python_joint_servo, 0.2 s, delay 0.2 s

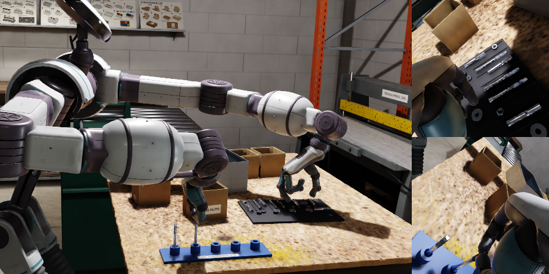R joints 81 89 -67 117 127 -69 -89, 486 -384 100, 15 11 -98, -24 97 7, 0, tips 24 47 132, 27 69 134, 9 56 79. L joints 107 4 -94 44 112 -102 -128, 814 -38 60, 17 3 -98, 97 19 17, 41, tips 22 -16 146, 22 -100 148, 9 -55 92. Torso joints 499. Base. Camera 481 -1726 615, 1 98 -21, 100 0 4
right.servo_j([1.417, 1.553, -1.173, 2.038, 2.219, -1.196, -1.556])
right.gripper.move(0.000)
right.move_thumb(0.024, 0.047, 0.132)
right.move_index(0.027, 0.069, 0.134)
right.move_middle(0.009, 0.056, 0.079)
left.servo_j([1.873, 0.072, -1.637, 0.765, 1.952, -1.777, -2.238])
left.gripper.move(0.041)
left.move_thumb(0.022, -0.016, 0.146)
left.move_index(0.022, -0.100, 0.148)
left.move_middle(0.009, -0.055, 0.092)
torso.move(0.499)
base.move(0.000, 0.000, 0.000)

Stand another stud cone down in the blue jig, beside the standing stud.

right.servo_j([1.408, 1.551, -1.178, 2.034, 2.214, -1.187, -1.564])
right.move_thumb(0.025, 0.053, 0.129)
right.move_index(0.028, 0.063, 0.131)
